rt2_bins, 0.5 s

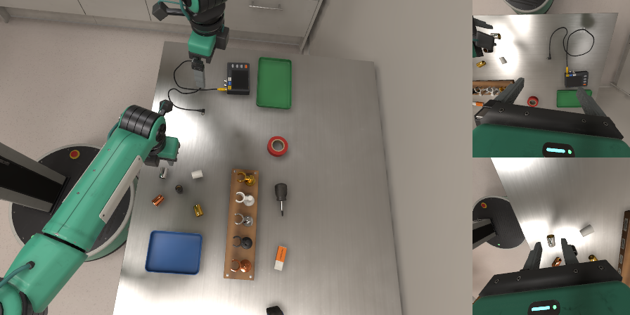R 530 129 75, 0 -1 -100, 99 12 0, 40. L 599 350 240, 0 0 -100, 0 100 0, 110. Camera 746 -71 820, -3 33 -94, 96 26 6

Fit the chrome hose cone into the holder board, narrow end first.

0 127 127 104 71 122 125 163 128 128 128 128 128 128 0
